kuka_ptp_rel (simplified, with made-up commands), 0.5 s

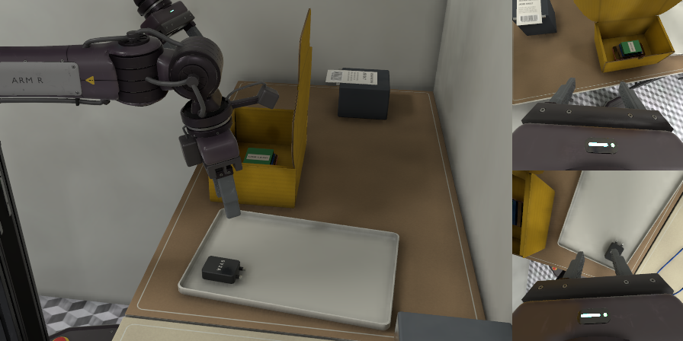R joints -25 -2 1 117 5 -83 -18, 358 -229 105, 16 1 -99, 20 -98 3, 51. L joints -44 -4 24 129 -56 -35 8, 321 212 158, 58 -33 -74, -50 -87 0, 83. Torso joints 945. Base. Camera 336 -977 593, 7 86 -51, 100 -9 -1

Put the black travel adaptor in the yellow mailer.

R: PTP_REL {A1 0.43, A2 -3.02, A3 6.53, A4 -2.15, A5 5.81, A6 0.23, A7 5.82}
